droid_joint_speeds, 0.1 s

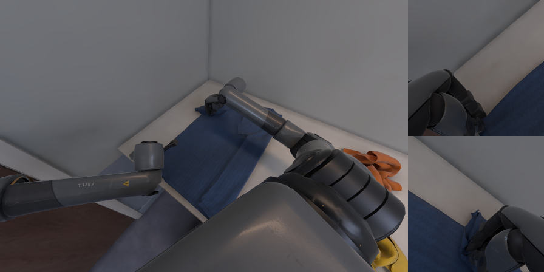R joints 10 54 -9 103 54 -62 3, 587 -376 824, 1 0 -100, 96 29 1, 0, tips 16 46 120, 24 57 124, 6 56 124, -13 51 121. L joints 77 41 -98 127 39 -94 130, 457 7 834, 0 0 -100, -94 -35 0, 0, tips 15 -40 123, 24 -51 125, 6 -51 124, -13 -48 121. Torso joints 601. Base. Head -31 52. Camera 115 -39 1349, 53 -32 -78, -52 -85 0

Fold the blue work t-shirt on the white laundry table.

[0.14, 0.11, 0.13, 0.02, 0.22, -0.08, -0.11, 1.00, 0.000, 0.000, 0.000, 0.000, 0.000, 0.000, 0.000, 0.000, 0.000, 0.000, 0.000, 0.000, 0.00, 0.00, 0.00, 0.00, 0.00, 0.00, 0.00, 1.00, 0.000, 0.000, 0.000, 0.000, 0.000, 0.000, 0.000, 0.000, 0.000, 0.000, 0.000, 0.000, 0.001, 0.000, 0.000, 0.00, 0.00, 0.00]
